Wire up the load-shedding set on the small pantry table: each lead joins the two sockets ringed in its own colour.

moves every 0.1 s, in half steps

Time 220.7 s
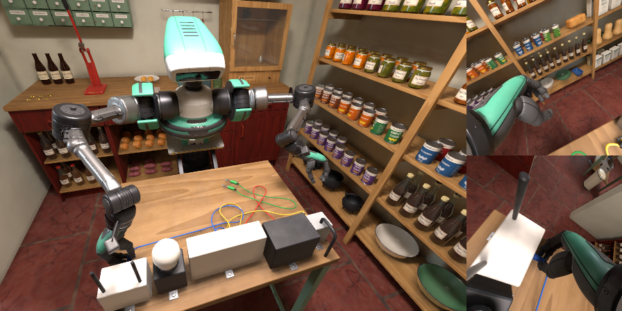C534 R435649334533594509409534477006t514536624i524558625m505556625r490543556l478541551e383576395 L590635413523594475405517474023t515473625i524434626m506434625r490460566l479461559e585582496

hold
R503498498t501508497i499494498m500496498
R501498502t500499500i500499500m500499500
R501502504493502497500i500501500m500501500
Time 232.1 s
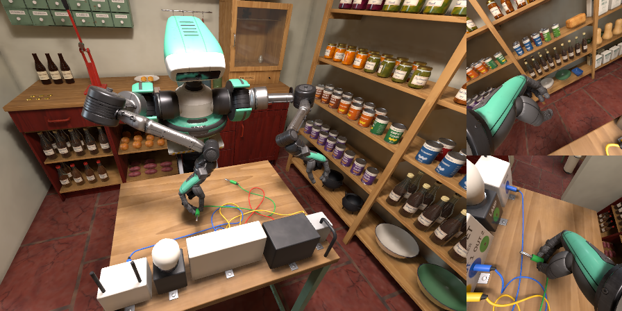C534 R476644375528594480404527492007t515534624i524556626m506555625r490542556l478542551e411562395 L590635413523594475405517474023t515473625i524434626m506434625r490460566l479461559e585581496

R482522429514452502500
R496524432528470498500
R509520440533486494500
R513514452527496496500
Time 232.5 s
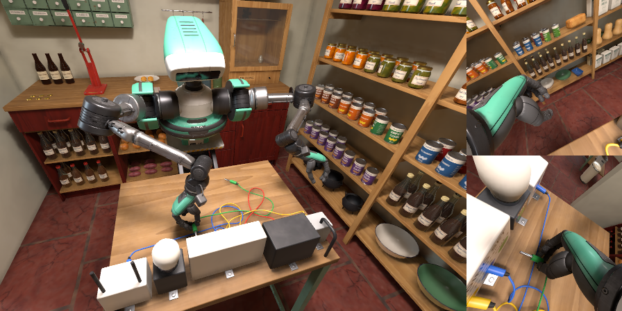C534 R476649363532595503407532480007t515534624i524556626m506555624r490542556l478542551e408568393 L590635413523594475405517474023t515473625i524434626m506434625r490460566l479461559e585581496

R512508465515498497500
R506502481506498498500
hold
R500498500
hold
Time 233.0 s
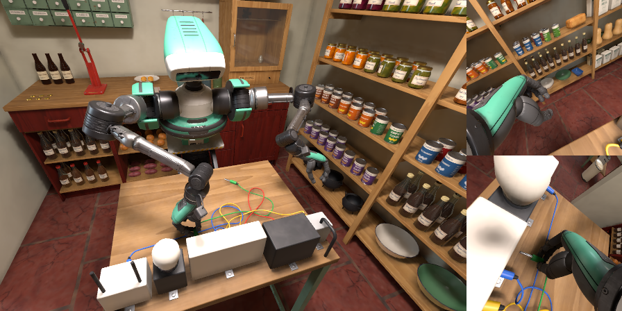C534 R477650360532594508408534481007t515534624i524556626m506555624r490542556l478542551e410571392 L590635413523594475405517474023t515473625i524434626m506434625r490460566l479461559e585581496

R502498499
R501498492
R503498483
R502498479
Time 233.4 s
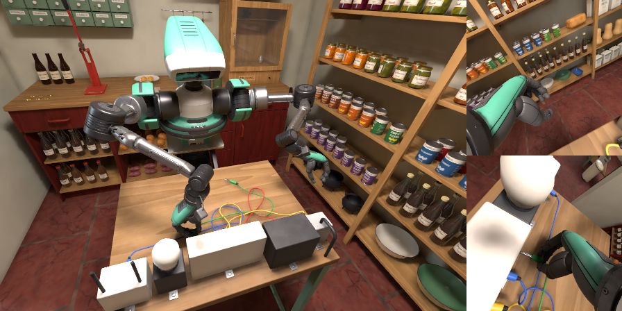C534 R478649357532594508408534481007t515534624i524556626m506555624r490542556l478542551e411572392 L590635413523594475405517474023t515473625i524434626m506434625r490460566l479461559e585581496

R503498481e514500500
R505500482e513500501 Le500498500
R506500484e510504500
Re506500501
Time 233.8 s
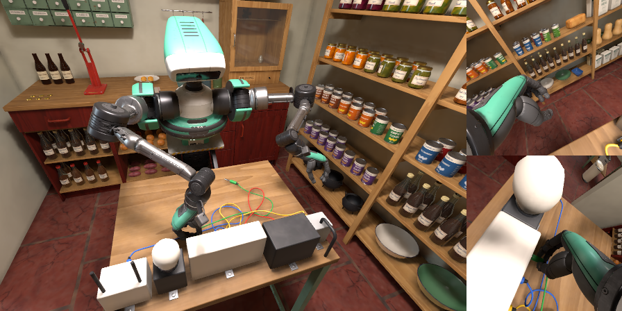C534 R479649354533594508408534481007t515534624i525556626m506555624r490542556l478542551e413572392 L590635413523594475405517474023t515473625i524434626m506434625r490460566l479461559e585581496

hold
hold
hold
R503498490t501517494i497490496m500493497r500501500
R509496481t501519494i497489496
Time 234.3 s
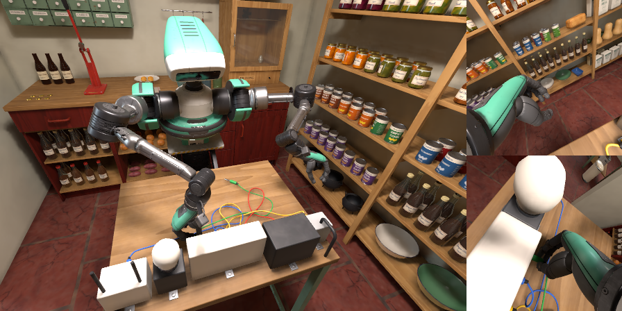C534 R479649353532594508408533481007t515534624i524556626m506554624r490543556l478542551e414572392 L590635413523594475405517474023t515473625i524434626m506434625r490460566l479461559e585581496

R511496478t502519493m500492497
R510498479
R506498481
hold
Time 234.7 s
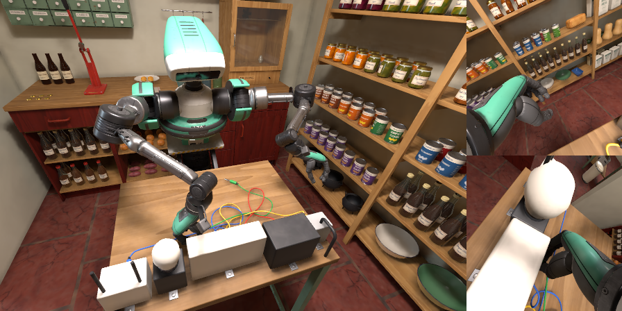C534 R480649350532594509408533481006t515535624i524556626m506555625r490543556l478542551e417574392 L590635413523594475405517474023t515473625i524434626m506434625r490460566l479461559e585581496

hold
hold
R502498499499500498500t501509497i499494498m500496498
R501498502t500499500i500499500m500499500
R502502506493500497500i500501500m500501500
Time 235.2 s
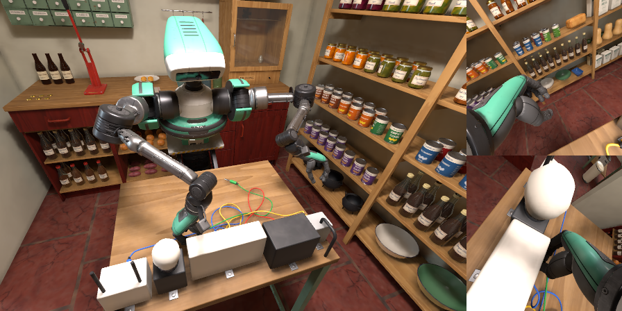C534 R480649350532594509408533481006t515535624i524557626m507555625r490543556l478542551e417574392 L590635413523594475405517474023t515473625i524434626m506434625r490460566l479461559e585581496

R503506508489498495500t500498500i500502500m500502500
R502508510487498495500t500498500i499502500m500502500
R503508508490498497500t501507499i499493498m499496499r500497510l501497508
Rt503524491i497484494m499487494r500497508l501498506
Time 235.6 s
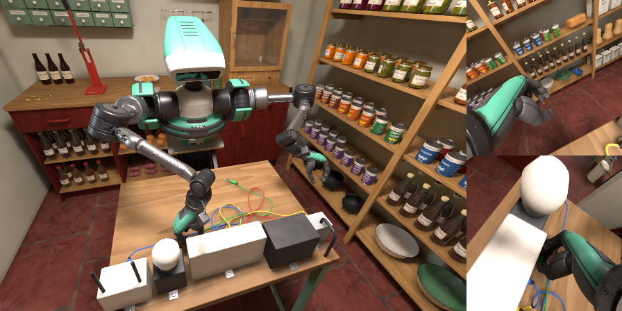C534 R481650351535594502409534477010t515533624i524559627m506557626r490542558l478541553e414572392 L590635413523594475405517474023t515473625i524434626m506434625r490460566l479461559e585581496

R502500499t505537482i495476490m498480489r500499503l500499503
Rt506541477i494475488m498479487r500500497l500500498
R502498499499500498500m498480488l501501498
Rr500500497l501501498
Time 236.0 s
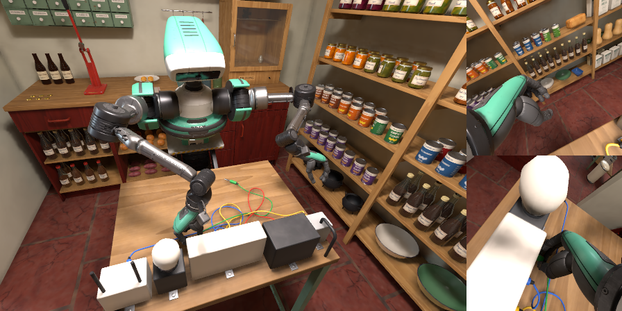C534 R481651351535594501409534477005t515536624i526557626m507555625r490540561l479540555e414572392 L590635413523594475405517474023t515473625i524434626m506434625r490460566l479461559e585581496

Ri492475488m498480488r500501497l501501498
R504498492t506541477m499479488l500500498
R506496488
R510496483r499501498l500501498
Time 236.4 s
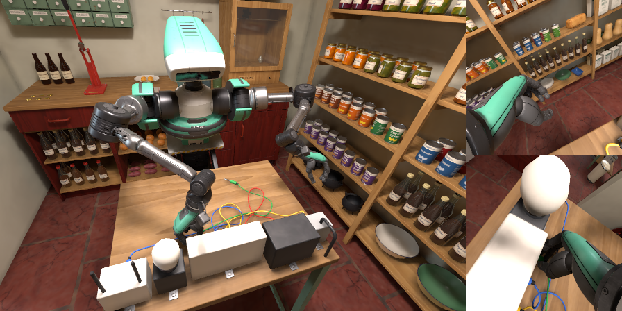C534 R481651351535594502409535477005t514536624i525557626m505555625r490541558l479540553e414573392 L590635413523594475405517474023t515473625i524434626m506434625r490460566l479461559e585581496

R512496479
R513496474
R513496474
R511494480i492473488m499478487r500501499l500500499
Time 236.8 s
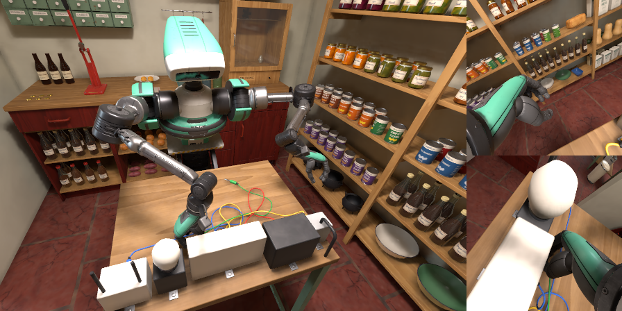C534 R482651348535594502409535477003t511539623i526558627m505555626r490542556l479541552e417574392 L590634413523594475405517474023t515473625i524434626m506434625r490460566l479461559e585581496

hold
R506492484
Rt510538478i491471487m499477486
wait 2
R499494496t509537479i491472487
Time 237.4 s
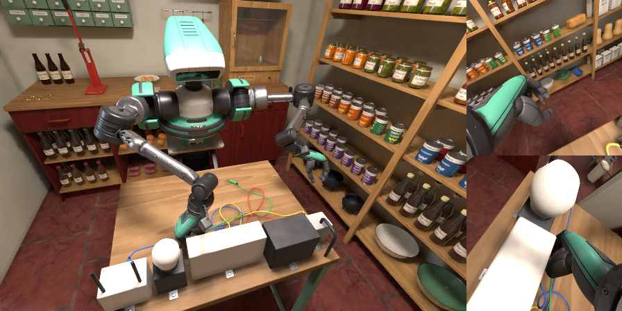C534 R482651348535594502409534478002t511540622i526558627m505555626r490543556l478541551e417574392 L590634413523594474405517474023t515473625i524434626m506434625r490460566l479461559e585581496

R495496506t509534482i492474488m499479487
R495496506t508532484i492475489m499480488
R496496505t507531485i492476490m499481489
Rt507530486m498482490
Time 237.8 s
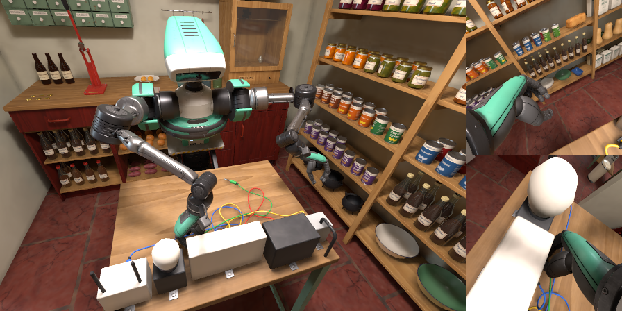C534 R482651348535593501409535477002t512539623i527557627m507553626r490543556l478541551e415573391 L590635412523594475405517474023t515473625i524434626m506434625r490460566l479461559e585581496

Ri492478491m498484491
Rt506530486
hold
Rt505529487i489480492
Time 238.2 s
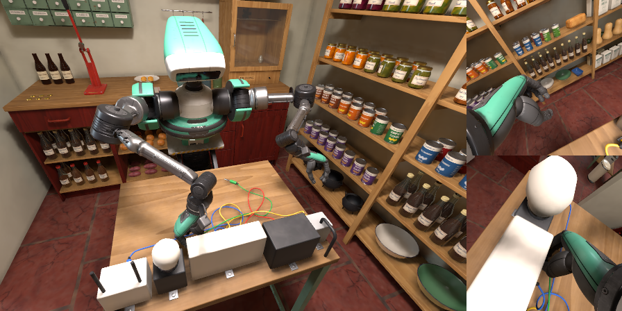C534 R482651349535594501409535478001t514538624i531556627m507552626r490543556l478541551e415573392 L590635413523594475405517474023t515473625i524434626m506434625r490460566l479461559e585581496

R500492500t504521491i491486494m498492494r500499502l500499501
R499492498t502504498i495498498m499504498r500498507l501499503
Rt502491501i500508499m500512500r500498506l501498507
Rt502488501i498509498m500514500l501499505
